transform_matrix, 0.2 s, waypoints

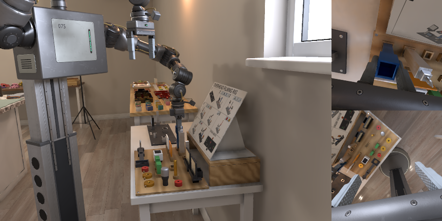R 456 28 508, 0 0 -100, 0 -100 0, 110. L 371 422 116, 0 0 -100, 63 -77 0, 34. Base. Camera 1091 -810 512, -53 82 -20, 84 54 -4
right matrix: 1.000 0.000 0.000 0.456 0.000 -1.000 -0.001 0.028 0.000 0.001 -1.000 0.508; gripper: 0.110
left matrix: 0.773 0.635 0.004 0.371 0.635 -0.773 0.004 0.422 0.005 -0.001 -1.000 0.116; gripper: 0.034
base: 0.000 0.000 0.000

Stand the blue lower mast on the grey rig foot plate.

right matrix: 1.000 0.000 -0.001 0.456 0.000 -1.000 -0.001 0.028 -0.001 0.001 -1.000 0.508
left matrix: 0.772 0.635 0.005 0.371 0.635 -0.772 0.002 0.421 0.005 0.001 -1.000 0.119; gripper: 0.000
